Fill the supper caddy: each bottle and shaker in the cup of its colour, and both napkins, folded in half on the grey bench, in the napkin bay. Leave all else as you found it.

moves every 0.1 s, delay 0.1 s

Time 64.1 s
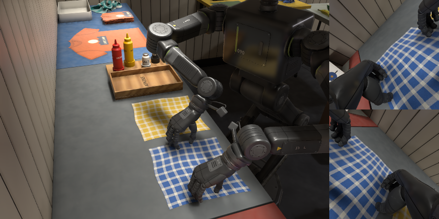C534 R516663438500600500410499457041t514512625i521567626m504571625r488567622l472567609e495593511 L531663386499600499600501510041t515487625i521431626m504432626r488434622l472431609e632612396

R497501501i500493500m500495500r500495500l500495500 L498501501i500508500m500506500r500506500l500505500
R498501501i500492499m500495500r500495500l500496500 L499501501i500508499m500506500l500505500
R498501501i500492499m500495500r500495500l500495500 L499501501i500509499m500506500r500505500l500505500
R498501501m500495500r500495500l501496500 L499501501i500504499m500506500r500505500l500505500
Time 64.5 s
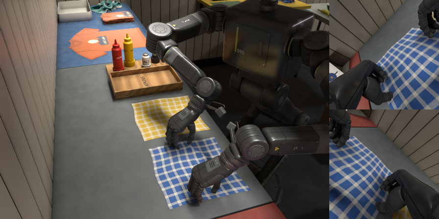C534 R515663437499600499410499457033t515513625i521560626m504563625r488560622l472561609e494593511 L529663386499600499600501510032t515486625i521438626m504440626r488442622l472439609e631613396

R498501501i500498499m500494500r500494500l501495500 L499501502m500506500r500505500l500505500
R498501501m500494500r500494500l500495500 L499501502m500506500r500505500l500505500
R498501501m500494500r500494500l500496500 L498501501m500506499r500505500l500505500
R498501500m500494500r500494500l500496500 L498501501t500492499i500502499m500502499r500503500
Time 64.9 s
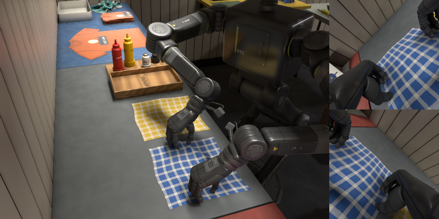C534 R514663437499600499410499457030t515513625i521557625m504558626r488554622l472555609e494593511 L528663386499600499600501510028t515486625i521441626m504445626r488447622l472444609e630613396

R498501500m500496500r500494500l500495500 L498501501t501487499i499505499m500502499l501503500
R498501501t500512499i500498499m500499499r500500499l500499500 L498500501t501483498i499507498m500502499
R498501501t500517498i499495498m500498498r500501499 L498500501m500503499r500501500l500502500
R497501500t501518498i499494499 L497500501t501489498i500505499m500504499r500503500l500503500
